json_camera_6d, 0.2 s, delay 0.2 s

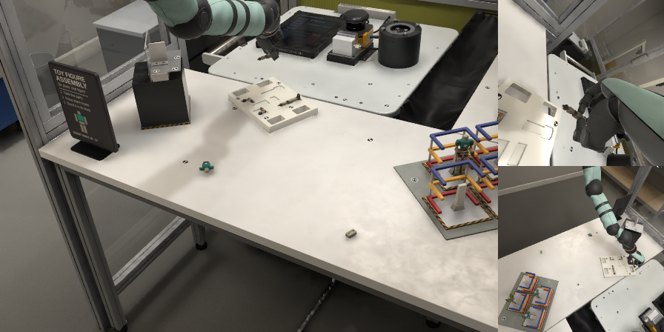R 67 -315 1646, 38 63 68, -29 -62 73, 0, tips 16 35 108, 22 55 109, 5 45 63, -12 43 56, -28 39 52. Base. Camera 847, -8 -80 -59
{"arm": {"position": [0.067, -0.315, 1.646], "rotation": [-0.879, 0.474, 0.048, -0.294, -0.619, 0.729], "gripper": 0.000, "thumb": [0.016, 0.035, 0.108], "index": [0.022, 0.055, 0.109], "middle": [0.005, 0.045, 0.063], "ring": [-0.012, 0.043, 0.056], "little": [-0.028, 0.039, 0.052]}, "base": [0.000, 0.000, 0.000]}

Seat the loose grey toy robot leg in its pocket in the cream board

{"arm": {"position": [0.068, -0.304, 1.653], "rotation": [-0.879, 0.474, 0.048, -0.294, -0.619, 0.728], "gripper": 0.000, "thumb": [0.017, 0.041, 0.106], "index": [0.022, 0.050, 0.106], "middle": [0.005, 0.045, 0.063], "ring": [-0.012, 0.043, 0.056], "little": [-0.027, 0.039, 0.052]}, "base": [0.000, 0.000, 0.000]}
